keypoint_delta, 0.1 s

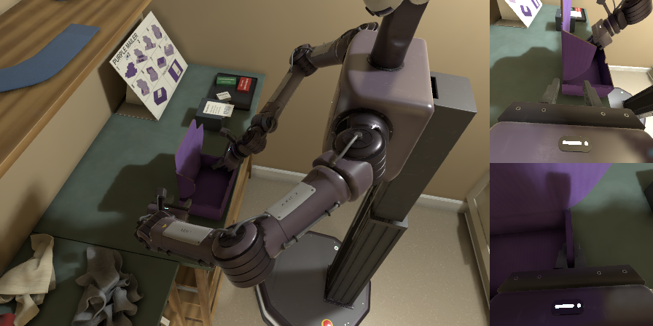R -72 994 868, -64 75 15, 23 0 97, 9. L -166 904 634, 20 50 84, 97 0 -23, 46. Base. Camera 1823, 3 75 66, 100 -4 0

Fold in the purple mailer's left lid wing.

R500502500499497505497498496 L537497499453510511474512486 B500500500
